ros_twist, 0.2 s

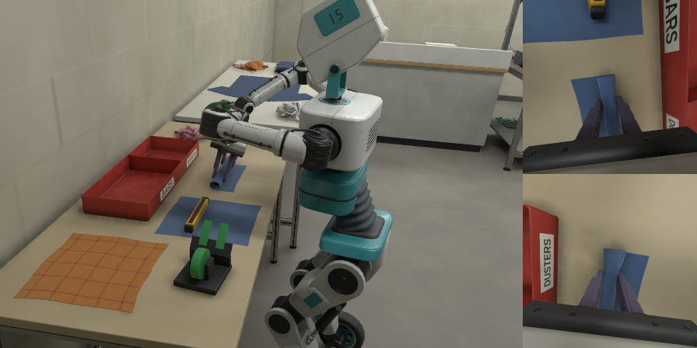R 527 -147 31, 23 6 -97, -94 -25 -24, 31. L 490 -12 30, 24 6 -97, 94 25 24, 32. Base. Camera -272 1360 770, 36 -84 -42, -91 -41 5

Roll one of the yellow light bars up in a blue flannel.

right_twist: {linear: {x: 0.009, y: 0.004, z: 0.001}, angular: {x: 0.15, y: -0.57, z: 0.01}}
right_gripper: {position: 0.029}
left_twist: {linear: {x: 0.008, y: 0.004, z: 0.004}, angular: {x: 0.16, y: -0.56, z: -0.01}}
left_gripper: {position: 0.029}
cmd_vel: {linear: {x: 0.000, y: 0.000}, angular: {z: 0.00}}
